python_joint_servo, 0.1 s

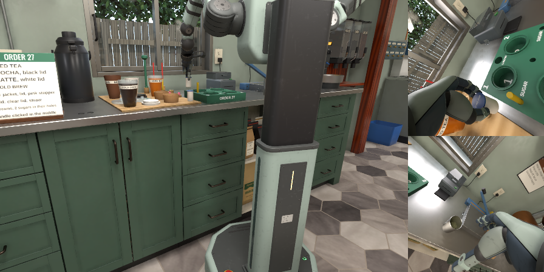R joints 165 57 38 115 65 -10 -39, 469 -322 1235, 0 0 -100, 100 0 0, 81, tips 13 -10 103, 18 89 104, 3 90 105, -11 90 102. L joints 135 -2 -15 112 -18 13 -9, 538 240 1032, 1 0 -100, -100 9 -1, 25, tips 13 -19 104, 20 -57 105, 5 -57 105, -8 -35 47. Torso joints 841. Base. Camera -830 488 1131, 92 -23 -30, -24 -97 1
right.servo_j([2.880, 1.000, 0.660, 2.005, 1.135, -0.174, -0.687])
right.gripper.move(0.081)
right.move_thumb(0.013, -0.010, 0.103)
right.move_index(0.018, 0.089, 0.104)
right.move_middle(0.003, 0.090, 0.105)
right.move_ring(-0.011, 0.090, 0.102)
left.servo_j([2.350, -0.032, -0.256, 1.947, -0.321, 0.234, -0.152])
left.gripper.move(0.025)
left.move_thumb(0.013, -0.019, 0.104)
left.move_index(0.020, -0.057, 0.105)
left.move_middle(0.005, -0.057, 0.105)
left.move_ring(-0.008, -0.035, 0.047)
torso.move(0.841)
base.move(0.000, 0.000, 0.000)

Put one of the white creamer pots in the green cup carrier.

right.servo_j([2.882, 1.001, 0.660, 2.006, 1.136, -0.174, -0.686])
left.servo_j([2.314, -0.109, -0.174, 1.810, -0.243, 0.150, -0.015])
left.gripper.move(0.010)
left.move_thumb(0.013, -0.032, 0.102)
left.move_index(0.019, -0.050, 0.103)
left.move_middle(0.005, -0.050, 0.103)
